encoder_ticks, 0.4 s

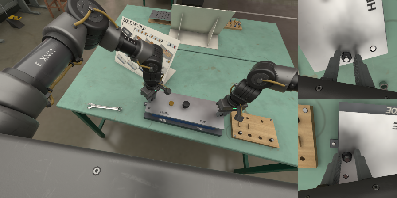R joints 77 44 -102 102 -72 -14 135, 469 -316 881, 0 0 -100, -20 98 0, 26. L joints 92 0 -128 86 -52 4 -129, 505 55 882, 0 0 -100, -81 59 0, 26. Torso joints 833. Base. Head 9 59. Camera 118 10 1513, 52 8 -85, 15 -99 0
2919,2549,893,3207,1232,1894,3584,26,3089,2048,587,3026,1460,2095,580,26,833,0,0,2048,2149,2714

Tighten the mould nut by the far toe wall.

2959,2543,828,3216,1273,1908,3003,26,3032,2086,703,3008,1352,2039,1118,26,832,0,0,2048,2148,2714
